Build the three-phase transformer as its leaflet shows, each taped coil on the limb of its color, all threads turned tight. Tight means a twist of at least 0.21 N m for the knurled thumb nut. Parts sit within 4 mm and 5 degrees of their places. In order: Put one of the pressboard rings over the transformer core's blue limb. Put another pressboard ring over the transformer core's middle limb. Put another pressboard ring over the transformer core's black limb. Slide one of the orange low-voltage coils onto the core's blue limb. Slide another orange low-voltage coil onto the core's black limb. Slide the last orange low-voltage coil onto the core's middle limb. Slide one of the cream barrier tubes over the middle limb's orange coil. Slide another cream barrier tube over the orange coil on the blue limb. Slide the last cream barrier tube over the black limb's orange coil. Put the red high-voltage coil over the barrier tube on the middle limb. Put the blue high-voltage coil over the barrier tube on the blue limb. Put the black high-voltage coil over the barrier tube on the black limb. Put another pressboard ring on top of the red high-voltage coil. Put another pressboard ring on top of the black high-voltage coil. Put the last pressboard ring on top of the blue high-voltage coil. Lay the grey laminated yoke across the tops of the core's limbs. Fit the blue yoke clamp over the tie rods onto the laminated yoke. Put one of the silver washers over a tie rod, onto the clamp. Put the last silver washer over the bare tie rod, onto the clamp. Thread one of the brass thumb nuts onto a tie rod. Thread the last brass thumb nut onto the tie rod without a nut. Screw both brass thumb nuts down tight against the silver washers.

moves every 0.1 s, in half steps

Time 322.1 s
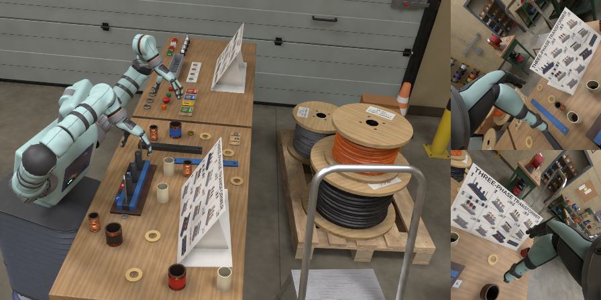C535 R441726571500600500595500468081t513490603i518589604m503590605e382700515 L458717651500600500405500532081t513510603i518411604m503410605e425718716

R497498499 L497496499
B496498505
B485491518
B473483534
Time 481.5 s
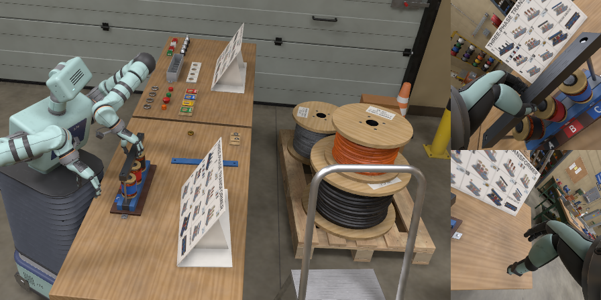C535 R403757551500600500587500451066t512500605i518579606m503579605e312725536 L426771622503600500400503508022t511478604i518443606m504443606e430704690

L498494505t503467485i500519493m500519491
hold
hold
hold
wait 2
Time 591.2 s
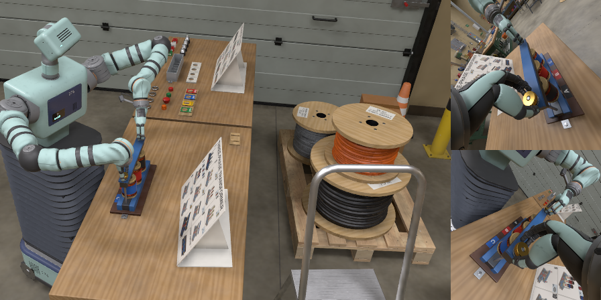C535 R424770590500600501496499600034t513516605i520562606m505562606e356735563 L429770656499600501476499597033t513483604i521438605m506438606e440709749

R498498501498416501500t500501500 L497496499499404498500
R498496501498416501500 L497496499499406498500
R498496501497416499500 L498496501499406498500
R498496501497416499500 L498496501501404497500e477438394
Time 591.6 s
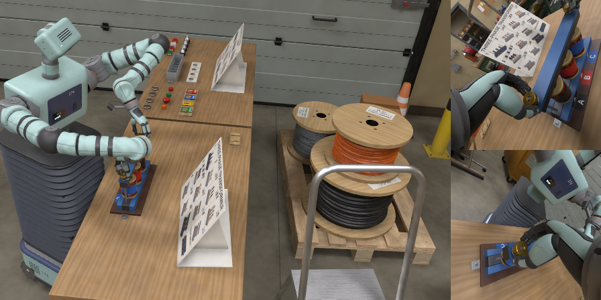C535 R424770590500600502430499572033t513517605i520562606m505562606e369724575 L429770656498600499412499548033t513483604i520438605m506438606e440701734

R496498501496416499500 L498496501503404497500
R494498500496418499500 L498496501503406497500
R496496499497418499500 L496496499503410497500e441438400
R496496501498440501500 L498496501503434497500e436442423
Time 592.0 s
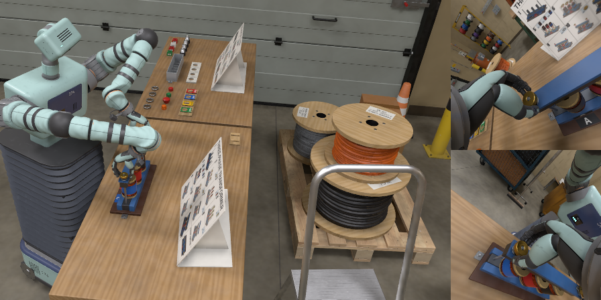C535 R424770590500600501402500519033t513517605i520562606m505562606e376715586 L429770656499600499402499482033t513483604i520438605m506438606e430687712

R494498502498474501500 L498494501501470497500
hold
hold
R498498501498500501500t500501500i500498500m500499500 Li500501500m500501500
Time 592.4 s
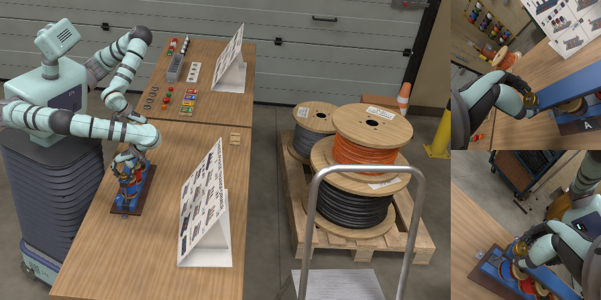C535 R424770590500600501401500513033t513517605i520562606m505562606e377714587 L429770656500600500403500475033t513483604i520438605m506438606e425682708

Rt500506500i500494500m500494500 Lt499495501i500507500m500506500
R496496501500502500500 L499496503500502500500t499490501i500510500
R496498501499506498500t500505500i500494500m500494500 L498496501500506500500t500493500i500506500m500506500
R497498503499514498500t500501499i499498499m500499499 L498498501500514500500t500501499i500501499m500506499
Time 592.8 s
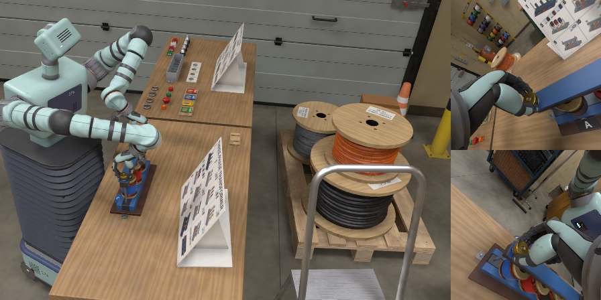C535 R424770590500600500401500517025t512520605i521557606m505557606e377714587 L429770656500600500402500479025t513480605i520443606m506443606e425683708

R499498503500548500500t501507498i499496499m500496498 L499498503500550500500t500492498i499505499m500504499
R499498503500582500500t501514496i499493498m500494497 L499498503500588500500t501485496i499508498m500506497
R496498501500598500500t502517495i499490497m500491497 L498498501500602500500t501480494i499511497m499508496
R496498501500602500500t502516496 L498498501498606501500t501481495i499510497
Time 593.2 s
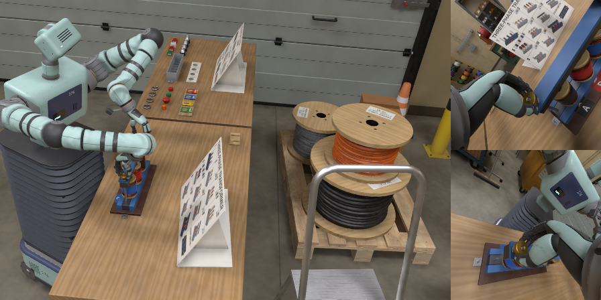C535 R424770590500600499430501571023t512522604i521557605m506557605e372721579 L429770656500600500409499542023t513479605i520444605m505444605e434691724

R496498501502602499500e444566431 L499498503498606501500
R496498501502602499500i498491498 L499498504500606500500t500482495
R496498501502598499500m499493498 L499498503500604500500
R496498501502594499500 L499500504499600503500
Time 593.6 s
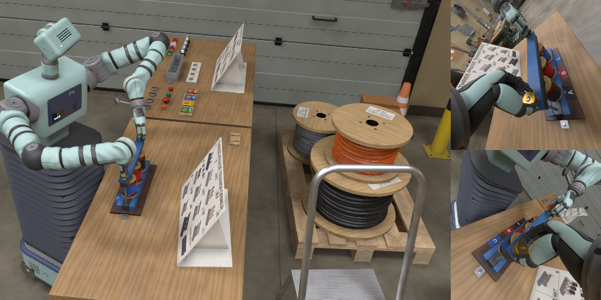C535 R424770590500600499489501599023t512521604i521557605m505556605e358734564 L428770656500600501459499591022t514479605i520444605m504444605e438703746

R496498501502592499500 L501500504499594503500
R496498501502590499500 L503498501498592501500e513546512
R496498501502590499500 L503498501498596501500
R499498503501596497500t505516496 L502498499499602503500
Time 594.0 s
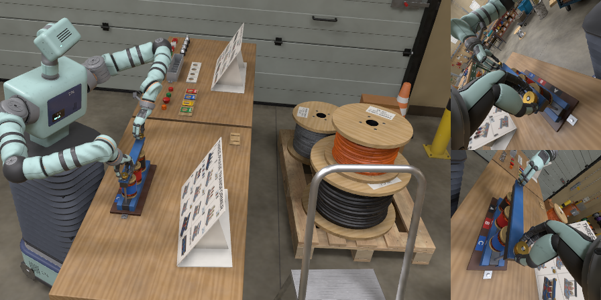C535 R424770589499600499563501577023t511522604i520557605m505557605e344743557 L429770656501600501539499592022t514478605i521443606m504443605e441712749

R499498503499600498500 L500498500499604504500
R497498503500600500500e471510491 L498498501499606503500t498483495i498511497m501508497
R497498503501576497500 L497498499499584503500
R499498503501536497500 L497498499501540502500
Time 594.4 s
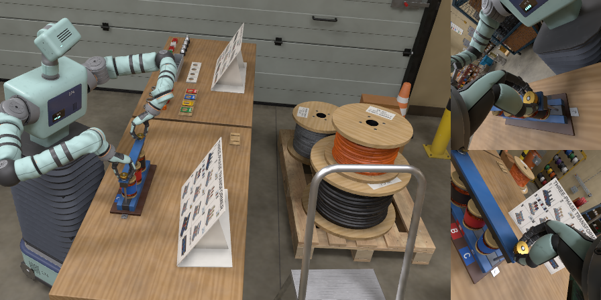C535 R424770589500600500597500525023t513521604i520557605m505556605e337745554 L429770656499600500588501548022t514478605i521443606m505444605e445721738

hold
L498496501
hold
R497496503500496500500t501509498i499496499m500497499 L498498501500496500500t499491498i499506499m500504499
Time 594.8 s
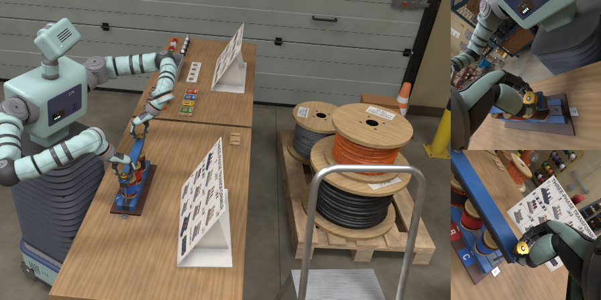C535 R424770589500600500597500524023t513521604i520557605m505556605e337745554 L429770656500600500589500546022t513479605i521444606m505444605e445721737

R497496503500488500500t500501500i500500501m500499500 L498498501500488500500t501500500i500501500m500501500
R499498503500464500500t500499500i500501500m500501500 L498498501500464500500t500501500i500499500m500499500
R497498503498428501500t500498500i500501500m500501500 L498498501500428500500t500501500i500498500m500498500
R499498503498406501500t500498500i500502500m500502500 L499498503500404500500t500501500i500498500m500498500e481462560
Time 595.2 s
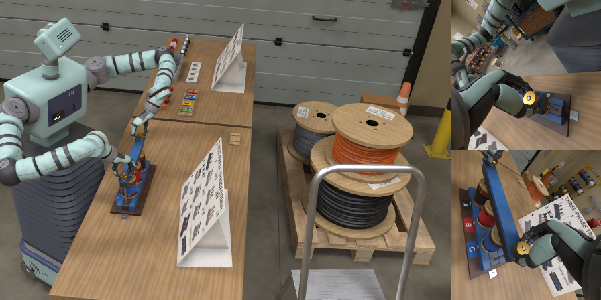C535 R424770590499600499580501560027t513519605i520559606m505558606e338745555 L429770656500600501563499578027t513481605i521442606m506442605e444720743

R499496503500400500500t500497500i500503500m500502500 L499496503499398498500t500502500i500497500m500497500
R498496501502400499500t500496500i500504500m500504500 L497496503499400498500t500503500i500496500m500497500
R498496501502404499500t500498500 L496496501498402501500
R498498501499406498500 L496496501498404501500i499498500
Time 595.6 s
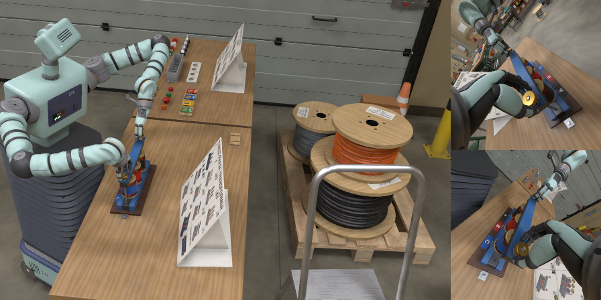C535 R424770590500600501517499598034t513516605i520563606m505562606e350739559 L429770656499600501492499600033t513484605i521438606m506439605e439708750

R498498501497404499500i500500499 L496496501499404498500m500499500
R498498501497402499500m501500500 L498496501499402498500
R498496501498400501500 L500494500499398498500
R498496501498400501500t500501500 L497494499499396498500i500501500
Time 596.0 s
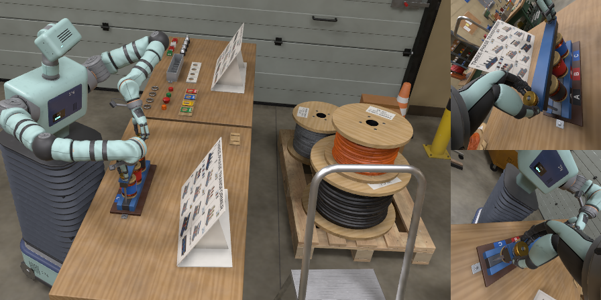C535 R424770590500600502445499583034t513516605i520562605m505562606e365728570 L429770656498600500425499566034t513484605i520437606m506438605e438700740

R498496501497400499500 L497496499501396496500t500499500
R496496501496398499500 L498496501503398497500e457432379
R496496499496398499500 L498494501503398497500
R496496499496410499500 L496494501502408495500
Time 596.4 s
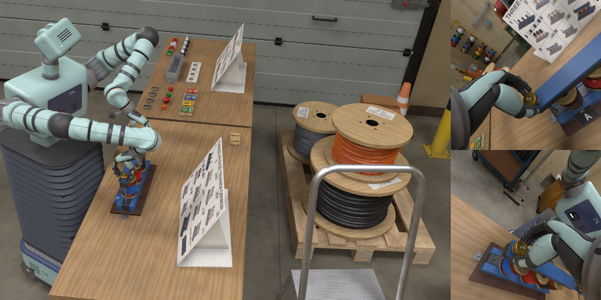C535 R424770590500600502403500522033t513517605i520562605m506562606e376716586 L429770656499600499400499495033t513483605i520438606m506438605e430686716

R494498500496448499500 L496494499501448497500
hold
R498500501498498501500 L501498502502498499500
hold
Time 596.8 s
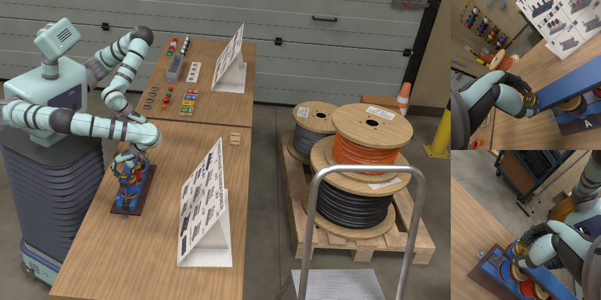C535 R424770590500600500400500508033t513517605i520562605m506562606e377713588 L429770656500600500402500481033t513483605i520438606m506438605e426683709

hold
Rt500504500i500497501m500495500 Lt500495500i500506500m500504500
R494496502500502500500t500506500i500491501m500494500 L496496501500502500500t500494500i500507500m500510500
R494496502500506500500i500490500m500494499 L498496501500506500500t500494500i500507500m500505500
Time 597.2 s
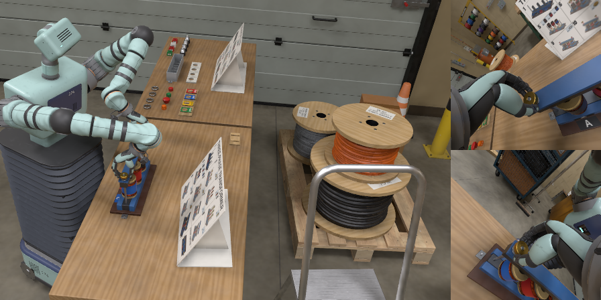C535 R424770590500600500400500509026t513520605i520558606m506558606e377713588 L429770656500600500402500482025t513480605i520443606m506443606e426683709

R496498501500514500500t500502500 L498498501500516500500t499498499i500503499m500501499
R498498501500548500500t500506498i499497498m500496498 L498498501500550500500t500492498i499505498m500502498
R498498501500584500500t501512497i498495498m500495498 L498498501500588500500t500486496i499508497m500506497
R499500503500598500500t502514496i498493498m500493498 L499498503500604500500t501482495i499510497m499508497
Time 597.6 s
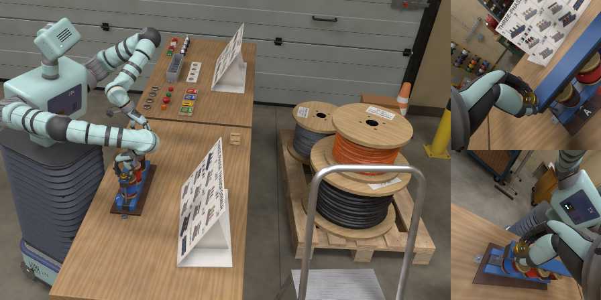C535 R424770590500600500414500552023t512521604i520557606m506557605e375718584 L429770656500600501404500529023t513479604i520444605m506443605e432688719

R497498503500600500500t503515496i498491498m499492498e454560431 L499498503498606501500
R494498502500602500500t502515496i498490497m499492497 L499498503498606501500
R496498501500602500500 L499498503498604501500m500507498
R496498501502598499500t502516496 L499498503498602501500
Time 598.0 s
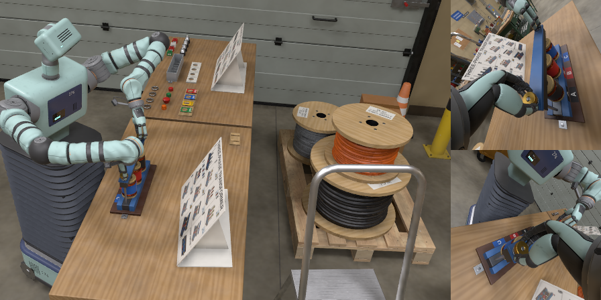C535 R424770590499600499475501597022t513521604i520556605m505556605e363730568 L428770656500600501455499589022t514479604i521444605m505443605e439702743

R496498501501594497500 L499498503501600502500
R498496501501594497500 L501498502499598503500e508542529
R498498501502594499500 L501498502496596501500
R498498501502594499500 L501498502498598501500
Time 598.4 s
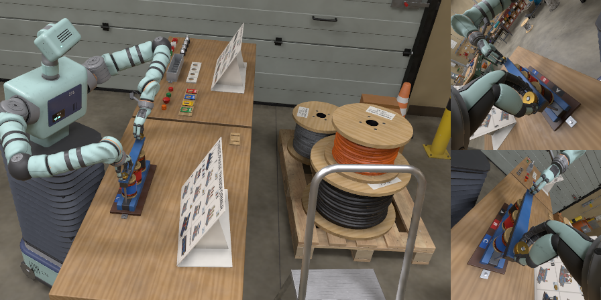C535 R424770590499600499545502589023t512521604i520556605m505556605e348741558 L429770656501600501528499596022t514478604i521444605m505443605e440711750

R498498501501598497500 L500498500501604502500
R498498501501600497500 L500498500499606504500
R498498501502600499500e467514491 L500498500499606503500
R499496503501574497500 L497498499501580502500
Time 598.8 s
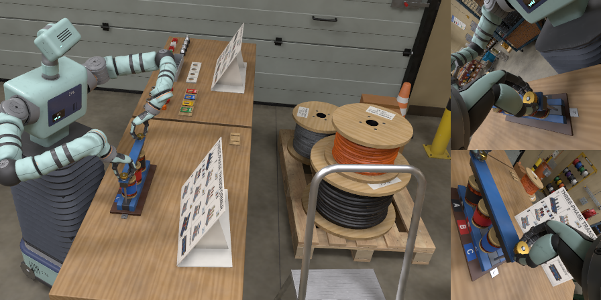C535 R424770589499600500591501542022t513522604i520557605m505556605e338745554 L429770657500600500584500555022t514478604i521443605m505442605e445721739

R499496503501532497500 L497498499501536502500
hold
hold
hold
Rt501516495i499492498m500494498 L497496499500498500500t499485496
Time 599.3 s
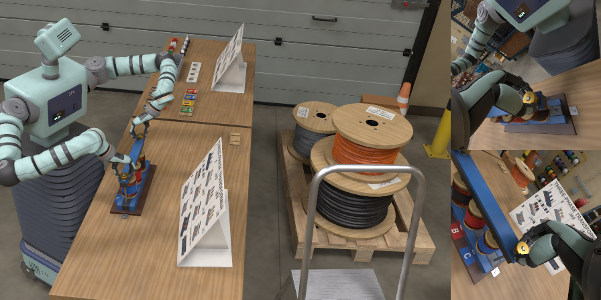C535 R424770590500600500596500529023t513521604i520556605m505556605e337745554 L429770656499600500591501541022t514478604i521444605m505443605e446722735

R499496503500494500500t501508498i500496499m500497499 L498496501500492500500t499493498i499505499m500504499
R499496503500480500500t501500500i500501500m500501500 L498498501500480500500t500499500i500499500m500499500
R497498503500452500500t500499500 L498498501500450500500t500501500
R496498501500426500500t500499500i500502500m500502500 L498498501502420499500t501501500i500498500m500498500
